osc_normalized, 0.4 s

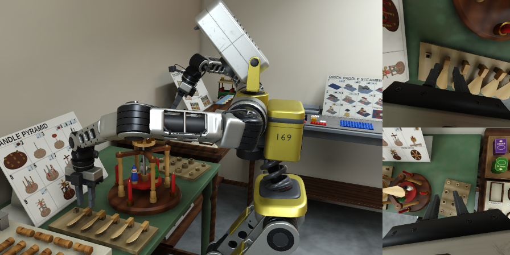R 366 -240 284, 47 7 -88, 15 -99 0, 33. L 533 225 68, 0 0 -100, -98 18 0, 33. Base. Camera -2 1178 642, 19 -94 -29, -98 -21 2

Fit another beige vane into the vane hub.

[0.000, 0.000, 0.000, 0.000, 0.000, 0.000, 0.41, -0.002, 0.006, -0.102, 0.000, 0.000, 0.000, 0.40, 0.000, 0.000, 0.000]
